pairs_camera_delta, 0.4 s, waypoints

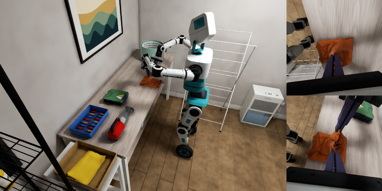R 106 -278 1910, -33 92 21, -92 -36 13, 3. L 63 -215 1829, 14 58 80, -95 -15 27, 4. Base. Camera 1111, 0 -78 -62

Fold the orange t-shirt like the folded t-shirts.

R: position x=-2 y=-8 z=-1 rotation rx=-4.3 ry=+1.0 rz=-1.3 grip=-3 | L: position x=-1 y=-6 z=-4 rotation rx=+1.3 ry=-0.1 rz=+2.4 grip=-4 | base forward=+0 left=+0 turn_left=+0.0
